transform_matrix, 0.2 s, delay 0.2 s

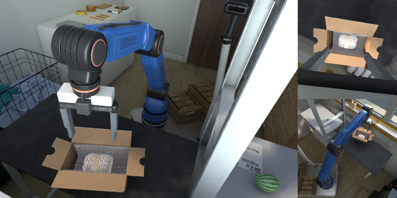R 802 517 209, 1 -1 -100, -91 41 -1, 113. Camera 827 918 659, -35 -70 -62, -92 38 8
matrix: -0.411 -0.912 0.008 0.802 -0.912 0.411 -0.005 0.517 0.002 -0.010 -1.000 0.209; gripper: 0.113

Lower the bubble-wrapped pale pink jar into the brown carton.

matrix: -0.411 -0.912 0.005 0.802 -0.912 0.410 -0.010 0.516 0.007 -0.008 -1.000 0.215
